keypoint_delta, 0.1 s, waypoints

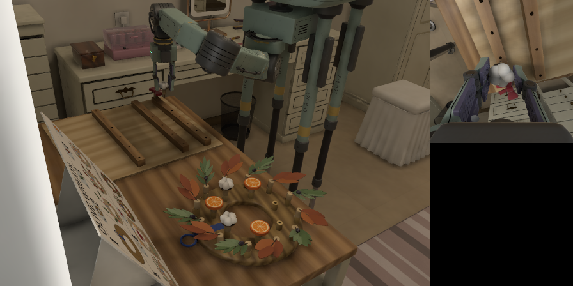R -153 562 1293, 0 100 -1, -96 0 -29, 36. Base. Camera 672, 3 52 85, 100 -5 0

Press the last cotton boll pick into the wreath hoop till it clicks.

R512461478468500491536500512 B500500500
